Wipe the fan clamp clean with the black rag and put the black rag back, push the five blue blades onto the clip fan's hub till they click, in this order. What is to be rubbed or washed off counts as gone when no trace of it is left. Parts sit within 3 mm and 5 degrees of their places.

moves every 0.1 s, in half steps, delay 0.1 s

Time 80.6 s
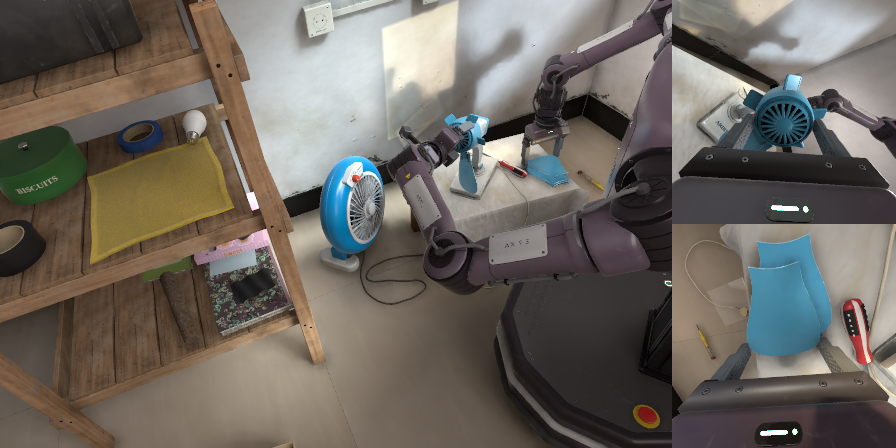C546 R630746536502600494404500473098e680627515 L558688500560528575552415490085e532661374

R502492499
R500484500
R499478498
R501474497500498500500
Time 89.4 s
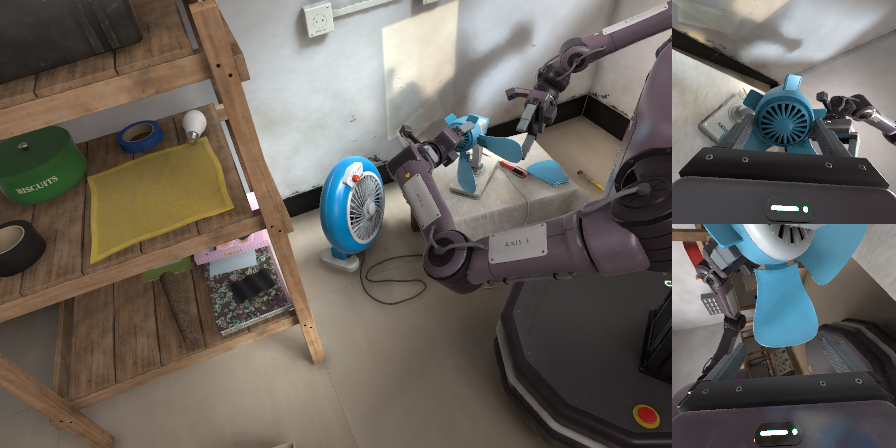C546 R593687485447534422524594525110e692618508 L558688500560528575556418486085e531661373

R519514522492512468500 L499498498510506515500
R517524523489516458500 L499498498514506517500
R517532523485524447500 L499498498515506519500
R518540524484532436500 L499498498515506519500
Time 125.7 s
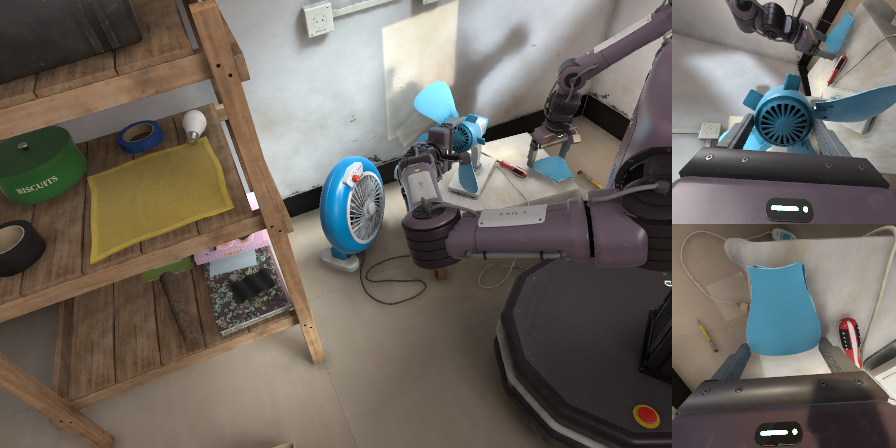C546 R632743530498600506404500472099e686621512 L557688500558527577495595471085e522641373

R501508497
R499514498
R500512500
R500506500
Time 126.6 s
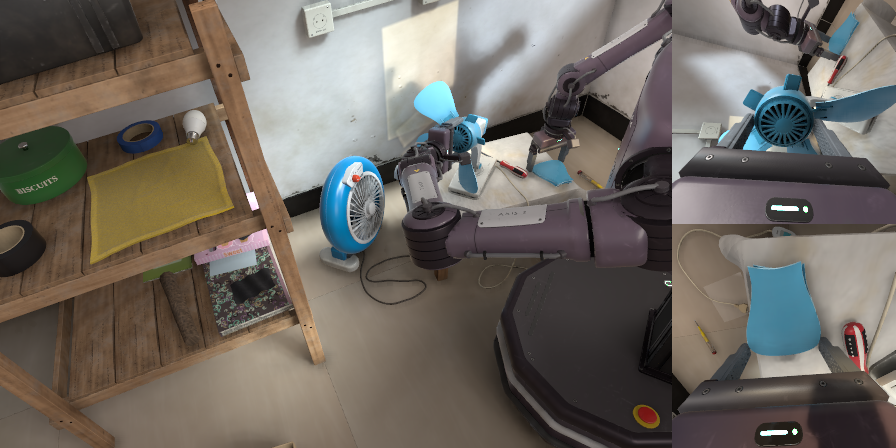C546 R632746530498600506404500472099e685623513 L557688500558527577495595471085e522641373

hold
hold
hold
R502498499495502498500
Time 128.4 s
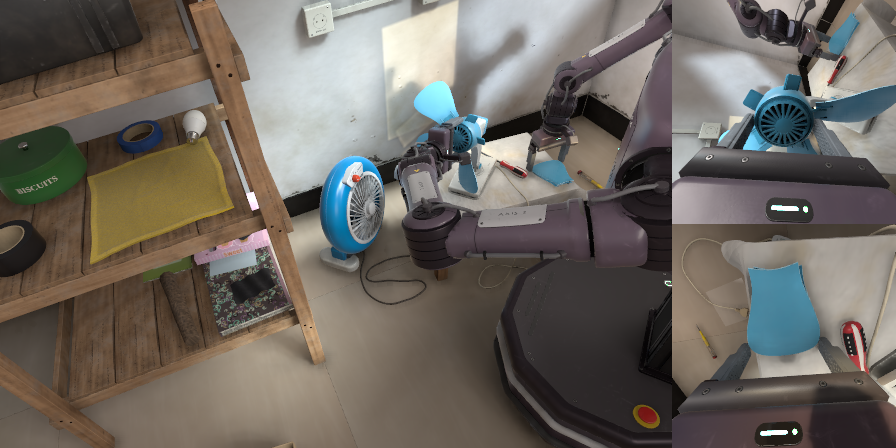C546 R632746530500600501404500473098e684624513 L557688500558527577495595471085e522641373

R500498500
hold
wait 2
R499486498
R501472497
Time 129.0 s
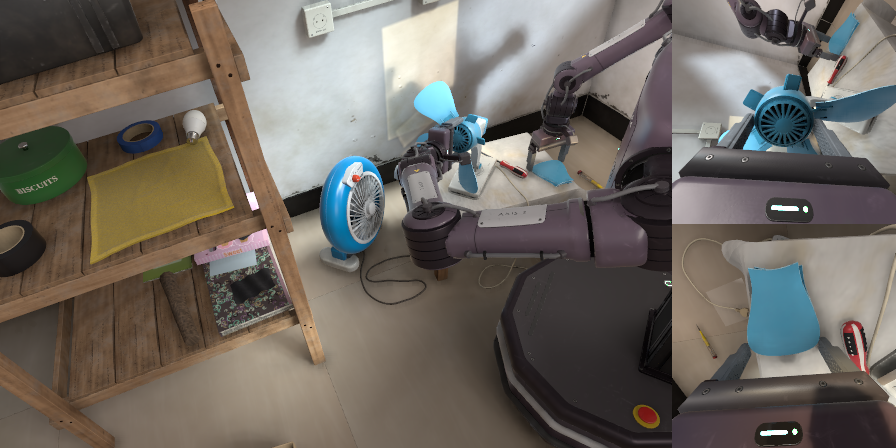C546 R632746530500600501404500473098e684624513 L557688500558527577495595471085e522641373

R502456499
R499446498
R502462499
hold
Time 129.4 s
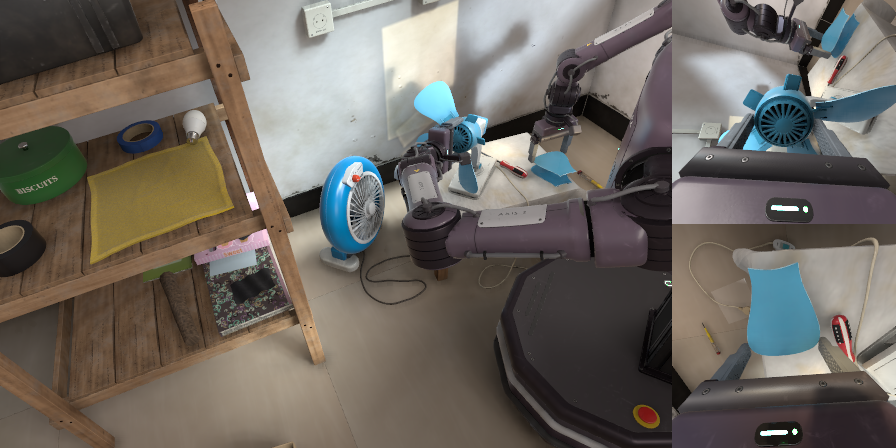C546 R632736530499600501404500473098e687619512 L557688500558527577495595471085e522641373

hold
hold
R498490496500496500500
R497484495498492501500
R494484489496484505500
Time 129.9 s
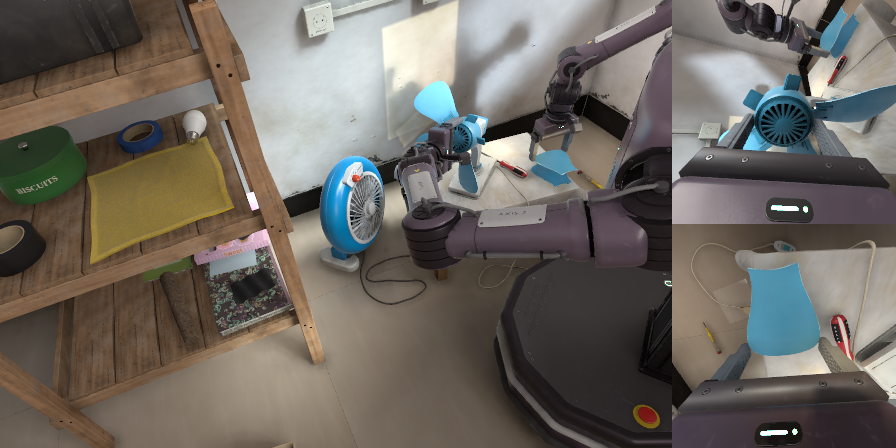C546 R632735530499600501404500471098e688618511 L557688500558527577495595471085e522641373

R490488481494472506500
R485490472490460507500
R479492466488448511500
R474488457487434518500
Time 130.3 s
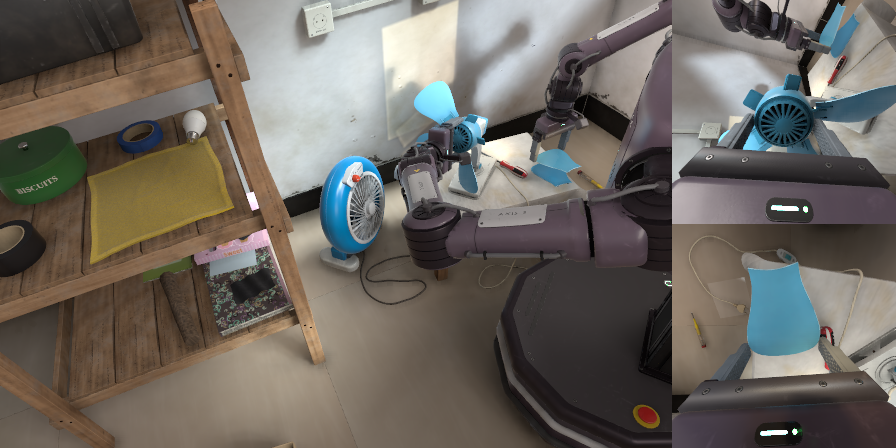C546 R630733526496600495412494452098e688616511 L557688500558527577495595471085e522641373

R471484450487422526500
R469480446488414529500
R465478444490412535500
R465474444492412541500
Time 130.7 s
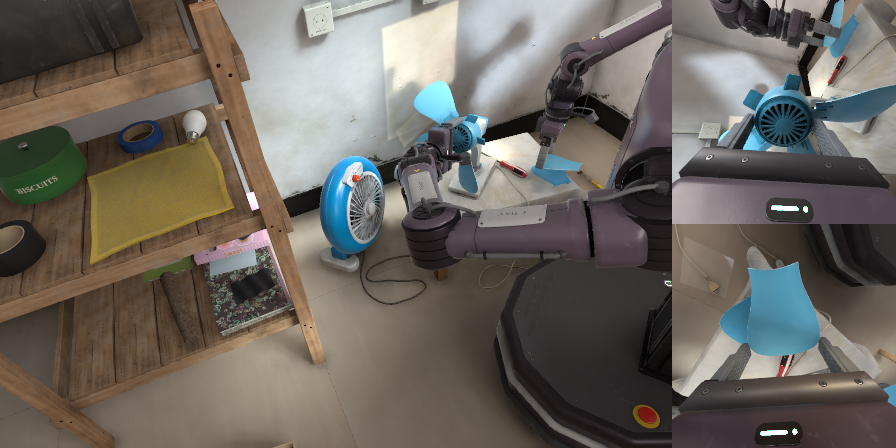C546 R623730516485597480455476414098e689615510 L557688500558527577495595471085e522642373

R468470445494414544500
R468468445499416548500
R469464446501416552500
R470462448504420557500
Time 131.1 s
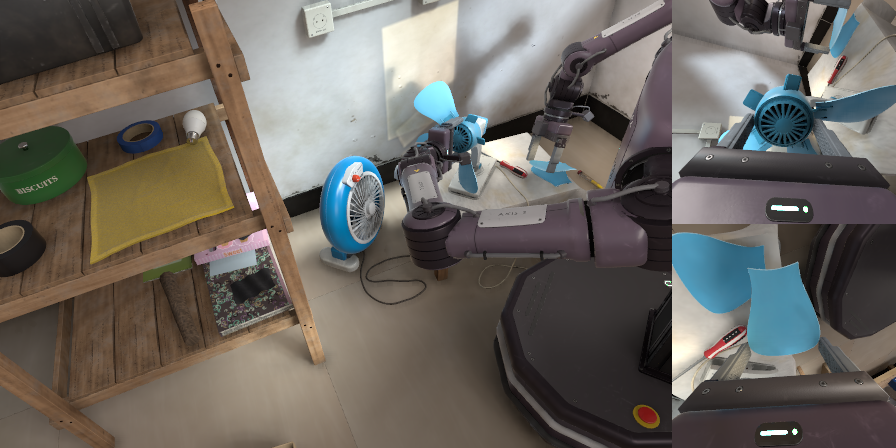C546 R616724503473589462527469409098e689613510 L557688500558527577495595471085e522642373

R471460450506424561500
R473456451509428563500
R472454453511430567500
R473452455513432570500
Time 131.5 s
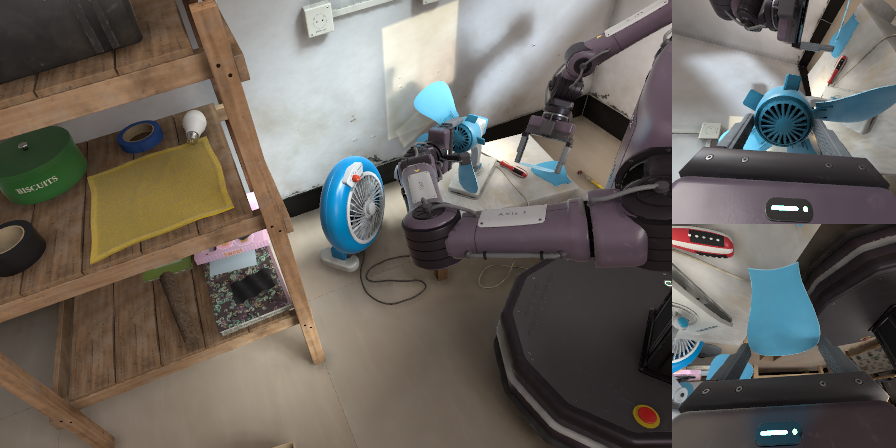C546 R608714491462574445585505447098e690610509 L557688500558527577495595471085e522641373

R476450456512436573500
R477448458516442576500e505498497
R479446461518448579500e509498495
R482446467519454576500
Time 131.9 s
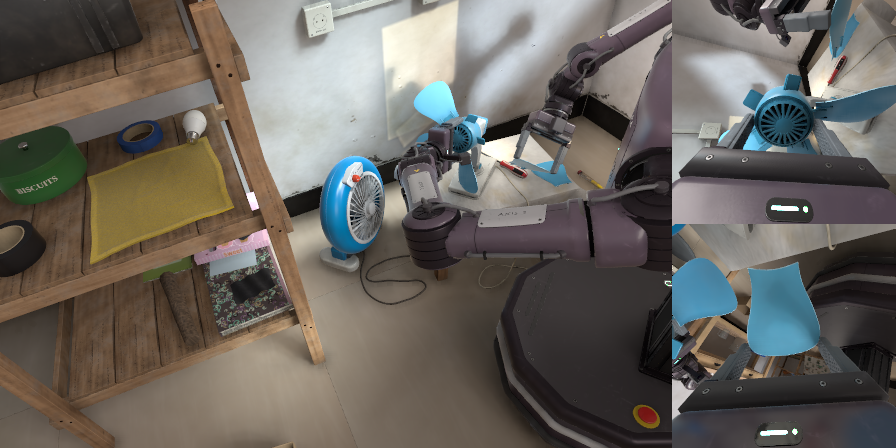C546 R603703482453556432581558493098e691609508 L557688500558527577495595471085e522641373

R482452471518460570500
R483458477515468560500
R485464485512476551500
R485474492509484538500
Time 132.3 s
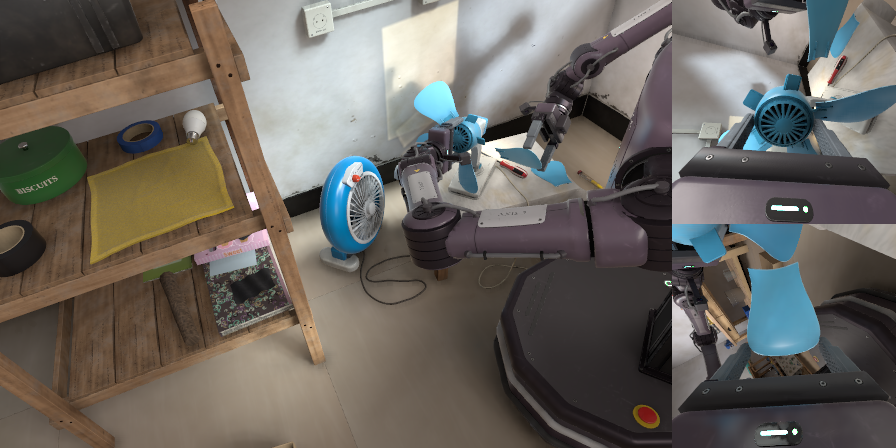C546 R599692476449540424541589520098e691609508 L557688500558527577495595471085e522641373

R484482500507490526500
R484488504504496516500
R488494507
R490498507
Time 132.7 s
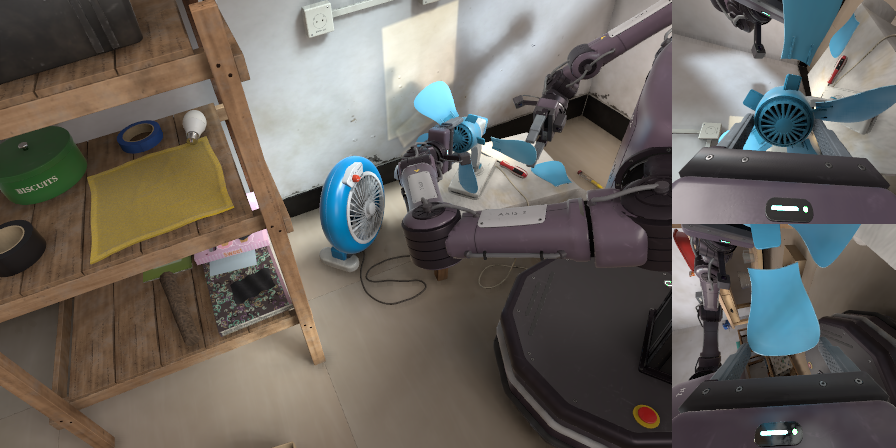C546 R595689477448535422523594526098e690610509 L557688500558527577495595471085e522641373

R491498505500500500500
R495498503
hold
R500498500
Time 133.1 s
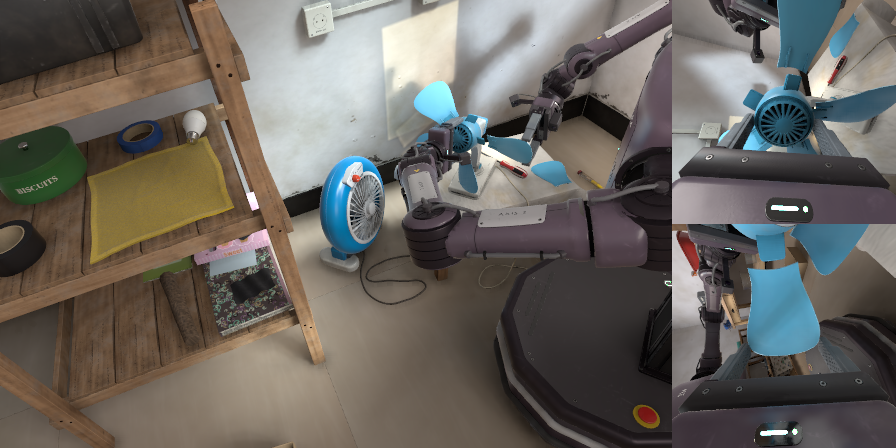C546 R594689478448534422522594526098e690612509 L557688500558527577495595471085e522641373

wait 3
R499500498
R497500499499500503500
R496498502
R495498503
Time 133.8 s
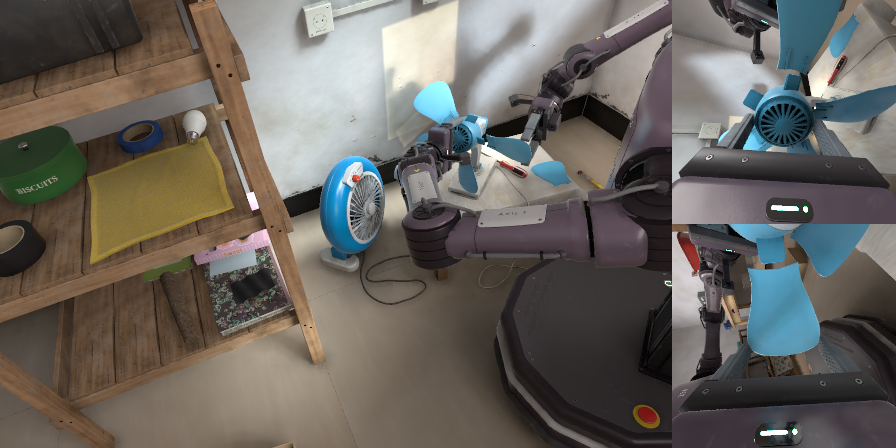C546 R593689478447533422521594526098e690612510 L557688500558527577495595471085e522641373

R493498504
R493498504
hold
hold
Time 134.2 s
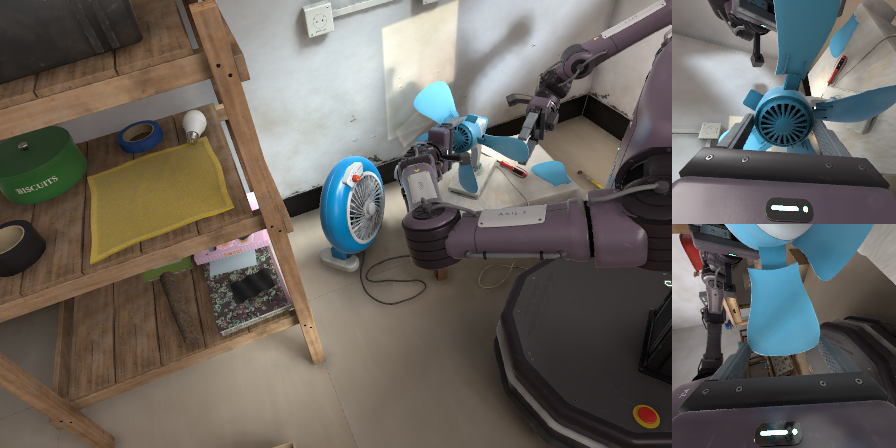C546 R592689479447533422521594526098e689613510 L557688500558527577495595471085e522641373

hold
R493500504
R486500508
R487498509 L505498497
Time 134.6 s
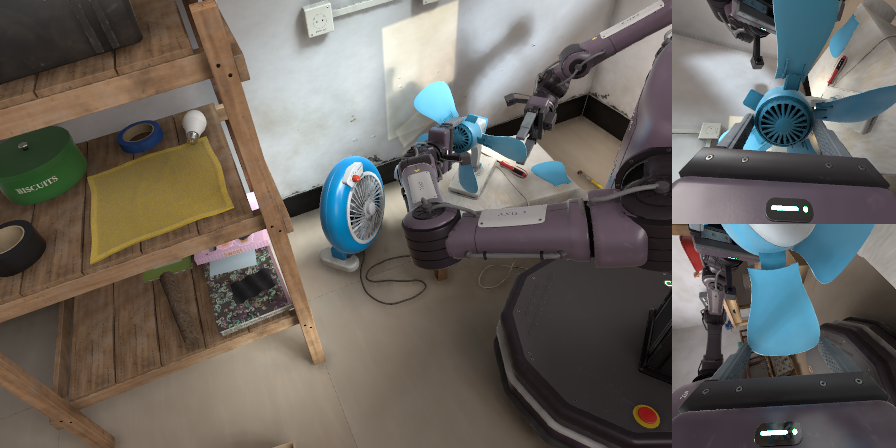C546 R590689480447533422522594526098e688615511 L557688500558527577495595471085e522641373

R490498510 L509498495
R491498509 L515498494
R491498509 L520498491
R491498512 L527500490
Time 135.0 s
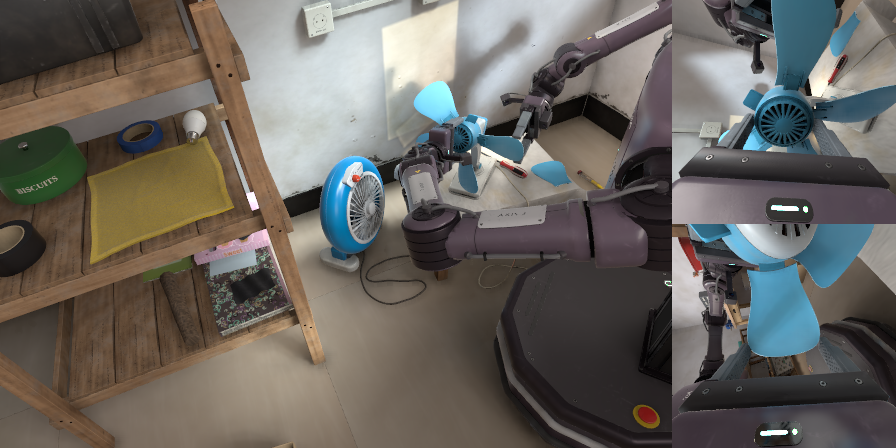C546 R589690482449533421523594525098e688617511 L557688500557527578495596471085e522642373

R489496513 L528500489
R486496512
L525500491
R489494501 L515498494
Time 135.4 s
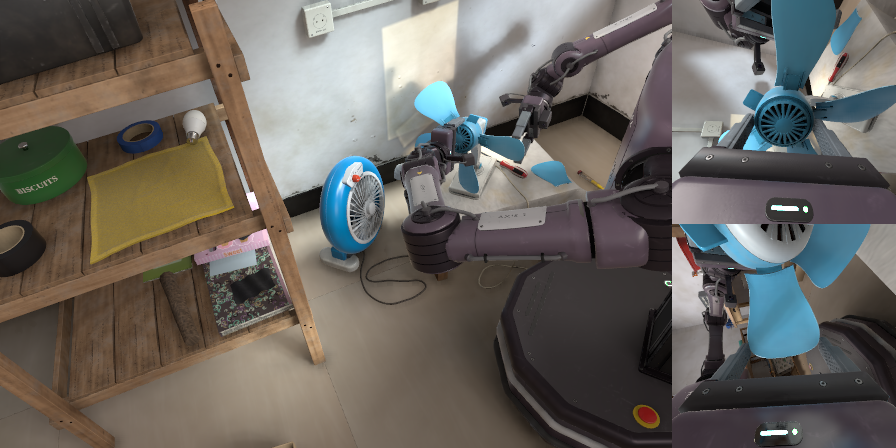C546 R590690482450533420523594525098e687618512 L558688500555527579494596472085e521642371

R493492495 L508498498
R496492493 L500496500
R498494492 L494496501
R501494493
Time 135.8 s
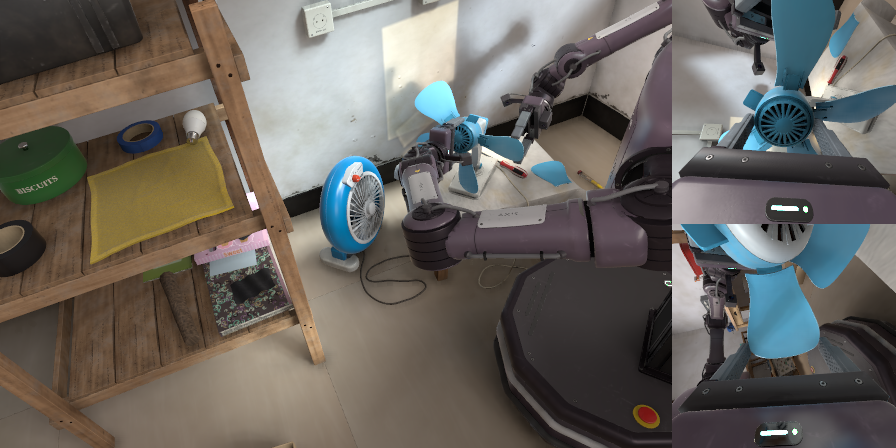C546 R589690482447533422525594523098e688616511 L557688500559527577494596471085e522642373

hold
hold
R502494492506494506512
hold
hold
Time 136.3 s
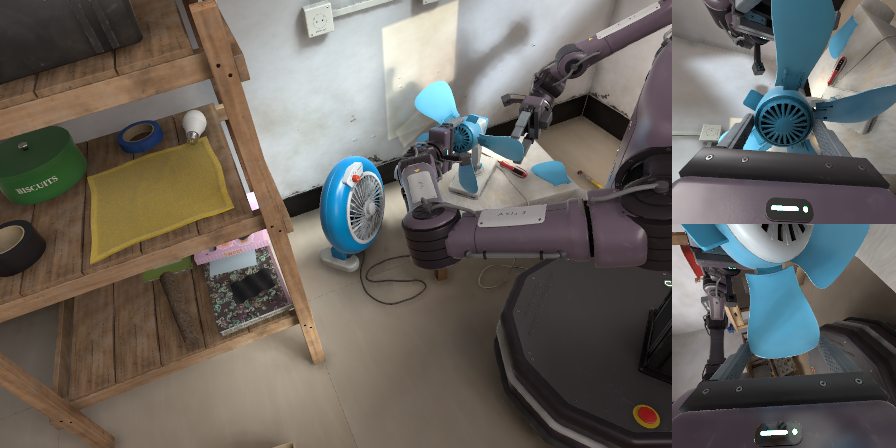C546 R589690482447533422525594524098e688616511 L557688500559527576494596471085e522642373

hold
hold
R502500499 L498496501
hold
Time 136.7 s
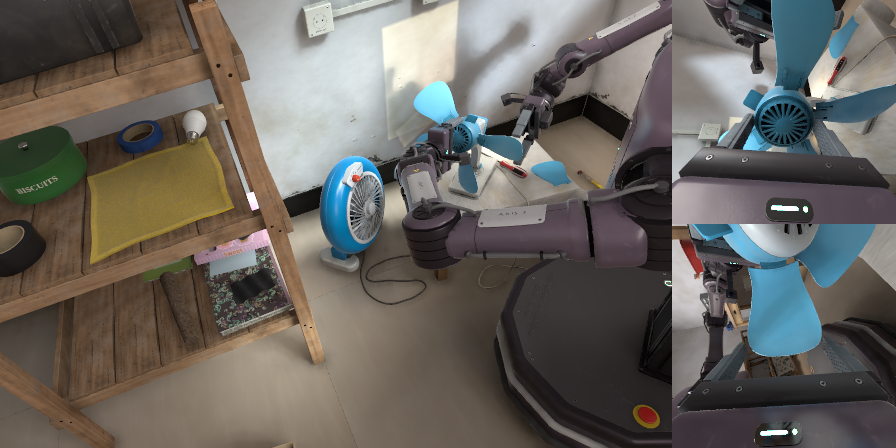C546 R589689481448534422522594525110e688616511 L557688500559527576495595471085e522642373

R502498499 L502496499
R503496501 L503498496
R505496504
R507496508
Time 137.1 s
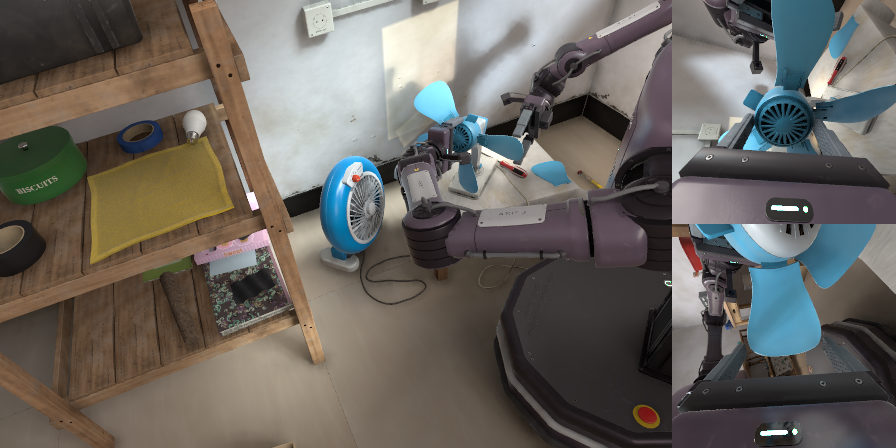C546 R589689481448534422522594526110e688616511 L557688500559527576495595471085e522642373

R509494509 L500496500501500502500
R511492512 L500496500502500504500
R511492517 L502498499505502504500
R512492518499502498500 L501498497506502506500
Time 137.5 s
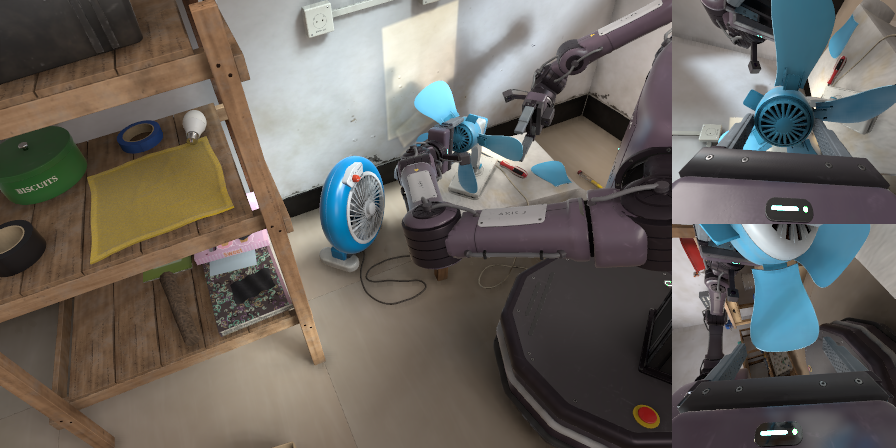C546 R591688484448534422522594526110e689614510 L557688500559527576493596472085e522641373

R515498519497504490500 L501498497507502510500
R518504520496508480500 L502496499509504513500
R519512519492512468500 L500496500513506516500
R519522519489518458500 L499498498514506517500
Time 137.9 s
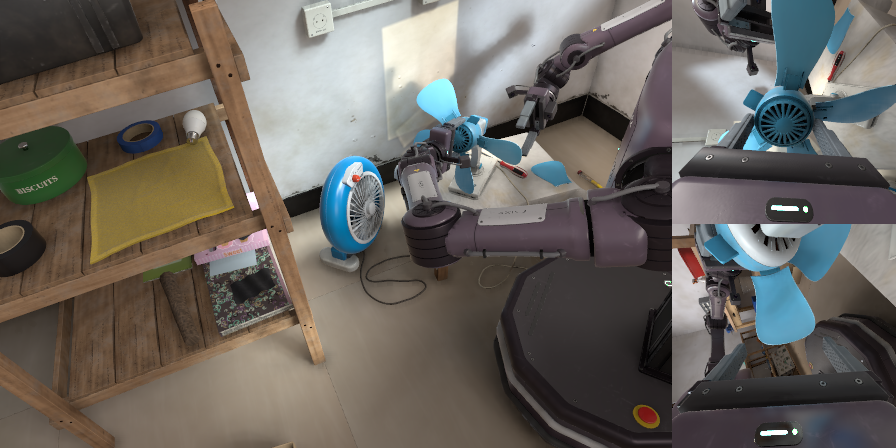C546 R594688488448536423530593523110e690612510 L557688500559527576486596477085e522641374

R519532522487526446500 L501496497515506519500
R520540521485532435500 L502496499515506519500
R523548522483538427500 L500496500516508521500
R524552523481546424500 L500496500516508521500
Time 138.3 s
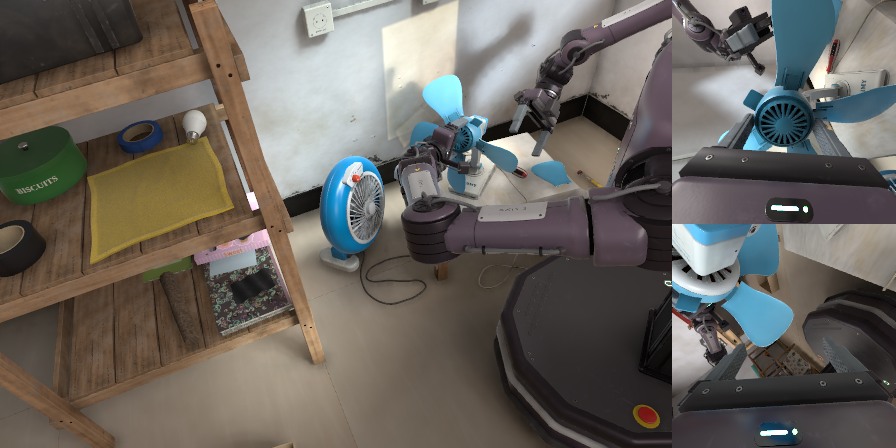C546 R599695493451549428567574505110e690612510 L557688500559527576472595489085e521639374

R524552523484554424500 L501498497518506520500
R527550524487558425500 L501498497518506520500
R529548528486560428500 L501496497515508519500
R528548530488564431500 L500496500515508519500
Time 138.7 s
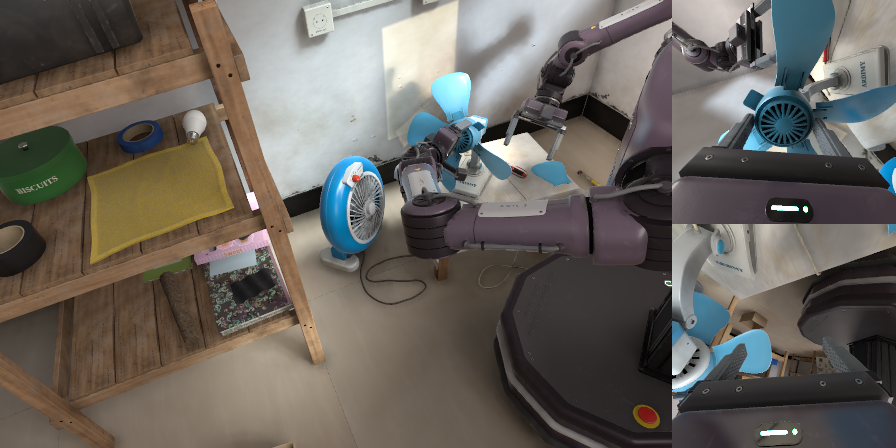C546 R605708500459569440590517459110e689614510 L557688500559527576454589504085e521637375

R529544532492568434500 L500498500518506520500
R531542531492572436500 L501498497518506520500
R532540533494576439500 L502496499516508521500
R533536536499578444500 L502498499515508519500
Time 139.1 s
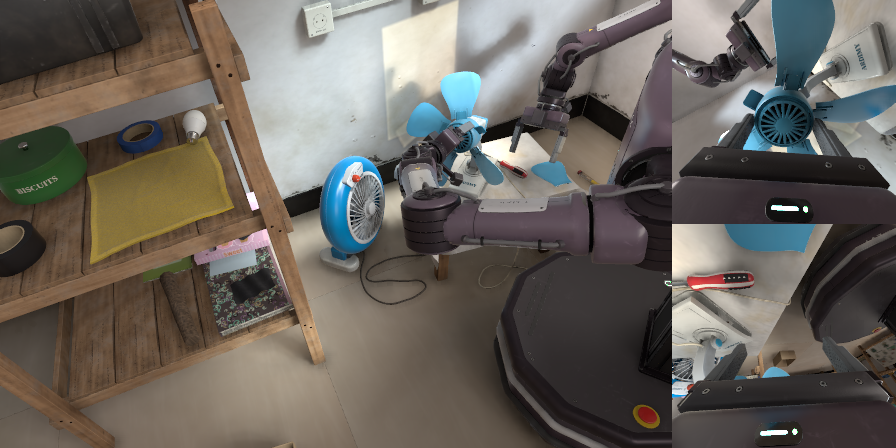C546 R611717506468582452560478423110e688615511 L557688500559527576443581516085e521635376

R533532539501580447500 L501498497517506518500
R534530538503582451500 L501498497518506520500
R534528538506584456500 L502496499516508521500
R535526540508586459500 L502496499515508519500e502488512
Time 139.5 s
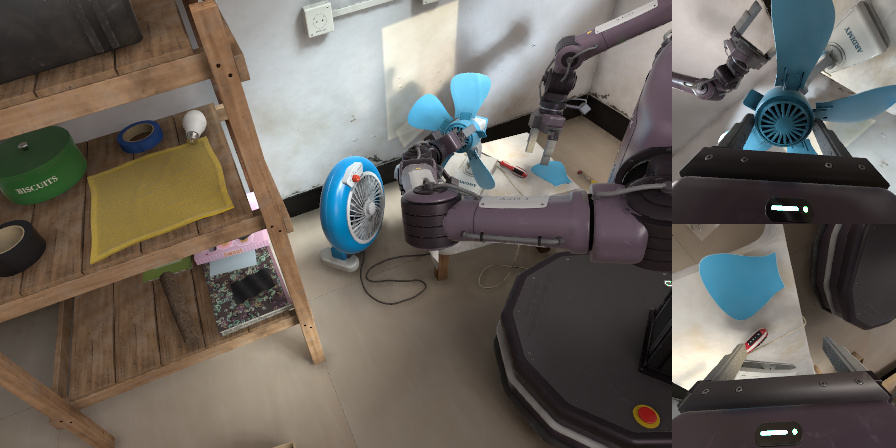C546 R619726516481594470484467407110e688616511 L557688500559527576431566530085e521633377

R534522541510586465500 L501498497517506518500
R533518539513582470500 L501498497514506517500
R531514536513574474500 L501498497513506516500
R528510530515566481500 L499498498511506512500
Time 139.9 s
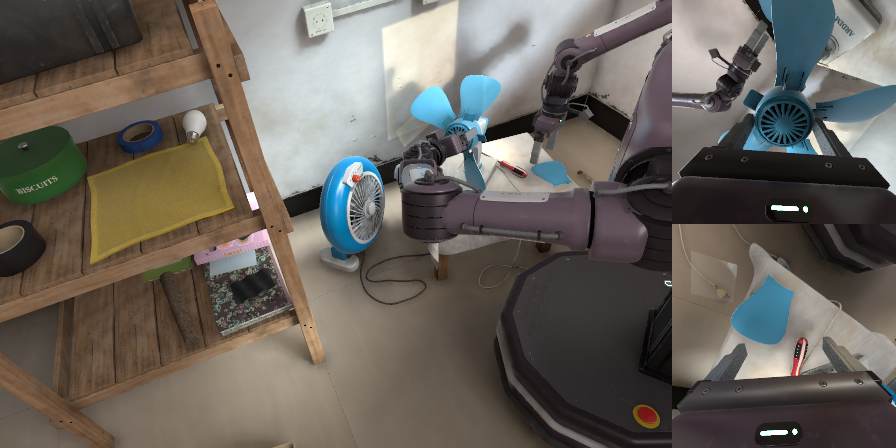C546 R627731525492599487425486436110e687618512 L557688500559527576425552540085e521631378

R522506524513554486500 L502498499507504510500
R517504518510540490500 L502498499507502508500
R511502512506528494500 L501498497506502506500
R506500506505516497500
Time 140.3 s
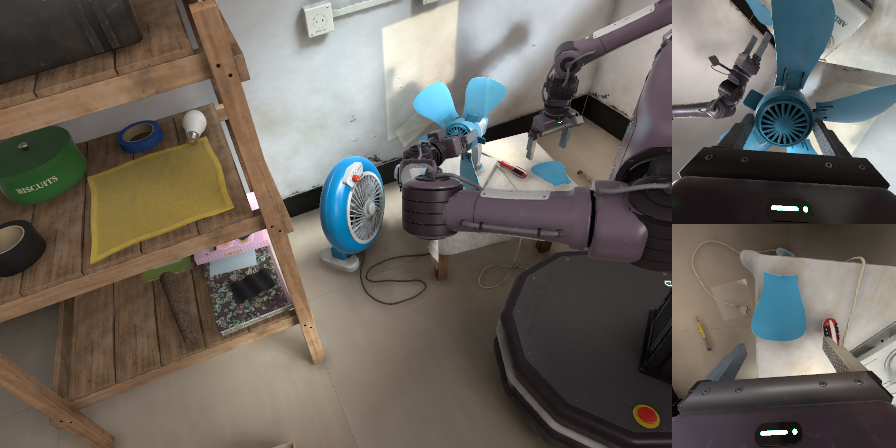C546 R631733530499600497406498465110e687618512 L557688500559527576422544545085e521630379

R504498503504506498500
R500498500500502500500
hold
hold
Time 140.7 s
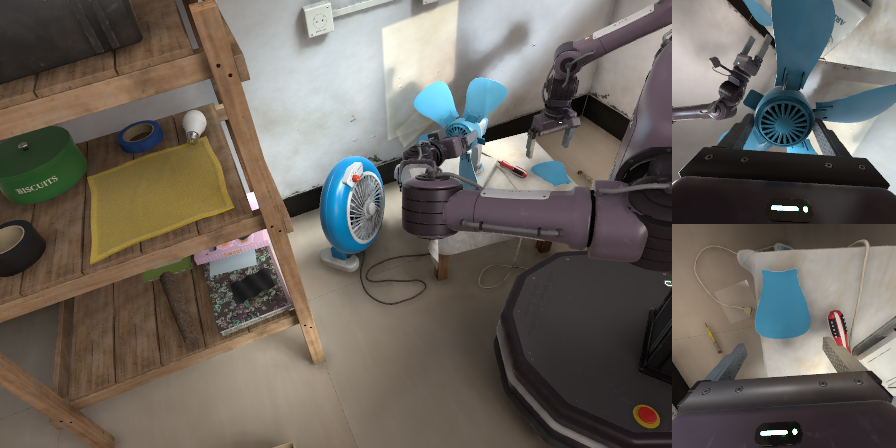C546 R631733531500600498404500473110e687619512 L557688500559527576422543546085e521630379

R503518496505502502500
R503538494508506502500
R505546493508508502500
R504542495508506502500
